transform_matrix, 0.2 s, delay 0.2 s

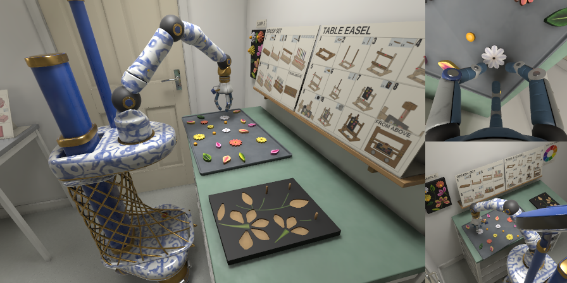R 525 220 69, -1 -1 -100, -8 100 -1, 39, tips 0 -28 146, 24 14 147, -23 13 147. Base. Camera 262 -858 470, 14 86 -49, 98 -19 -6
matrix: -0.997 -0.076 -0.011 0.525 -0.076 0.997 -0.013 0.220 0.012 -0.012 -1.000 0.069; gripper: 0.039; thumb: 0.000 -0.028 0.146; index: 0.024 0.014 0.147; middle: -0.023 0.013 0.147
base: 0.000 0.000 0.000

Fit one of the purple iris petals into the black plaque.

matrix: -0.970 -0.244 -0.002 0.590 -0.244 0.970 -0.001 0.266 0.002 0.000 -1.000 0.067; index: 0.024 0.014 0.146
